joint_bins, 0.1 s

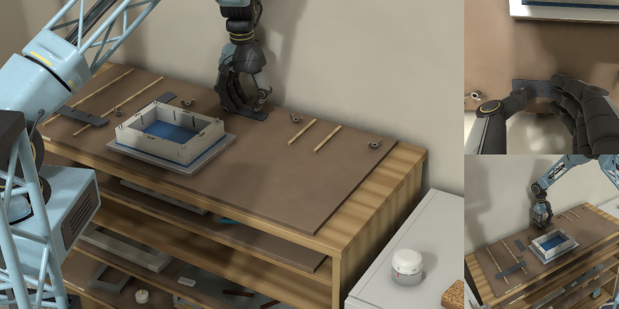R joints 30 60 24 77 -28 50 -68, 832 -221 41, -1 -1 -100, 34 94 -1, 30, tips 0 -28 176, 30 25 178, 0 26 179, -30 25 178. Torso joints 630. Camera -851 -687 1010, 80 25 -54, 25 -97 -6

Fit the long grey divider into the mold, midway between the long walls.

128 128 128 128 128 128 128 50 128 128 128 128 128 128 128 128 128 128 128 128 128
